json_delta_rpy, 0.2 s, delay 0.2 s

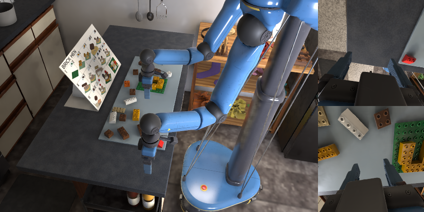R 482 46 979, -1 0 -100, 7 -100 0, 62. L 380 470 998, 0 0 -100, 0 -100 0, 94. Base. Camera 251 1058 1910, 12 -70 -71, -98 -19 2

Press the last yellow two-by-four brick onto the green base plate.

{"right": {"position": {"x": 12.8, "y": 41.2, "z": -2.4}, "rotation": {"roll": -0.4, "pitch": 0.4, "yaw": 1.6}}}
